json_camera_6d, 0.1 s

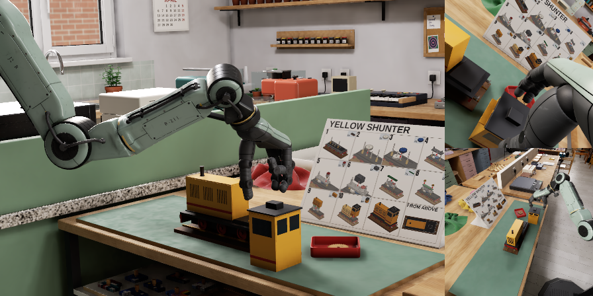R 90 85 1564, 4 99 16, 72 -14 68, 77, tips 19 8 149, 31 104 150, 9 104 150, -13 48 79. Camera 532, -4 -99 -17
{"arm": {"position": [0.090, 0.085, 1.564], "rotation": [-0.690, -0.085, 0.719, 0.722, -0.138, 0.678], "gripper": 0.077, "thumb": [0.019, 0.008, 0.149], "index": [0.031, 0.104, 0.150], "middle": [0.009, 0.104, 0.150], "ring": [-0.013, 0.048, 0.079]}}

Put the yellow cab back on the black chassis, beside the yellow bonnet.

{"arm": {"position": [0.102, 0.097, 1.570], "rotation": [-0.690, -0.084, 0.718, 0.722, -0.138, 0.678], "gripper": 0.091, "thumb": [0.019, -0.001, 0.149], "index": [0.031, 0.113, 0.150], "middle": [0.009, 0.113, 0.150], "ring": [-0.013, 0.049, 0.079]}}
